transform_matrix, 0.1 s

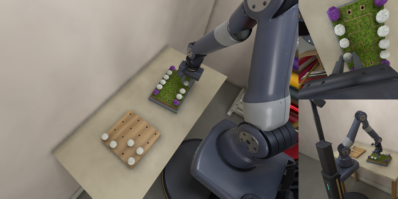R 399 -188 96, 1 0 -100, 99 13 1, 28. Base. Camera 228 332 770, 33 -40 -86, -78 -63 -1
matrix: -0.133 0.991 0.005 0.399 0.991 0.133 0.001 -0.188 0.001 0.005 -1.000 0.096; gripper: 0.028
base: 0.000 0.000 0.000

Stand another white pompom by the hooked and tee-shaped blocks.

matrix: -0.133 0.991 0.006 0.399 0.991 0.133 0.001 -0.188 0.000 0.006 -1.000 0.092; gripper: 0.019
